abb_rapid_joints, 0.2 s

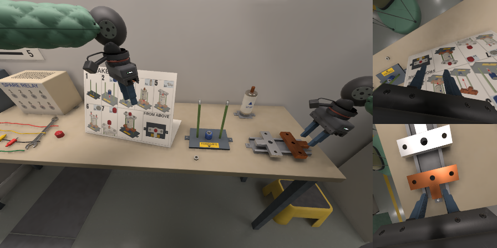R joints 125 101 -117 130 -81 92 -50, 474 -521 61, 3 21 -98, 99 -16 0, 39. L joints 121 48 -104 124 113 -87 24, 594 151 206, 0 -1 -100, 76 65 -1, 42. Torso joints 484. Camera 142 -10 453, 76 -7 -64, -9 -100 0
T_ROB_R: MoveAbsJ [125.3,101.4,-116.7,130.2,-80.6,92.4,-49.6], vmax, fine, tool0;
T_ROB_R: g_MoveTo 39.0;
T_ROB_L: MoveAbsJ [121.3,48.1,-103.6,123.9,112.6,-86.6,23.6], vmax, fine, tool0;
T_ROB_L: g_MoveTo 42.1;
Set_torso [484.4];

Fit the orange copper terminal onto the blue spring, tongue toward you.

T_ROB_R: MoveAbsJ [125.3,101.3,-116.7,130.0,-80.6,92.4,-49.7], vmax, fine, tool0;
T_ROB_L: MoveAbsJ [121.6,49.0,-103.4,123.4,112.7,-87.8,22.5], vmax, fine, tool0;
